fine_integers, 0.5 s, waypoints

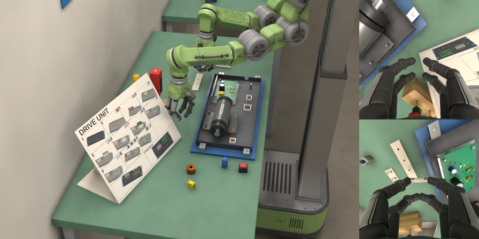R 445 102 105, 6 12 -99, -93 36 -1, 32, tips 19 -23 146, 18 24 146, -18 6 141, -18 -6 141. L 471 475 120, 0 0 -100, 68 73 0, 14, tips 19 15 147, 18 -15 147, -18 -15 146, -18 15 147. Base. Camera 145 1951 1246, 17 -78 -61, -98 -20 -2
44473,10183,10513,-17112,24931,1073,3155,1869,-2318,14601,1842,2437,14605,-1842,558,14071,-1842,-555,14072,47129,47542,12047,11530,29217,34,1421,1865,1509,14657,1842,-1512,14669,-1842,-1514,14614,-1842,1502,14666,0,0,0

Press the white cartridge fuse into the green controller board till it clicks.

37343,11697,11236,-25315,17266,1509,1656,1865,1,13711,1842,-773,13212,-1842,-523,13548,-1842,530,13558,47126,47543,12053,11530,29215,42,1424,1865,1576,14665,1842,-1580,14677,-1842,-1473,14666,-1842,1492,14696,5,-8,-2
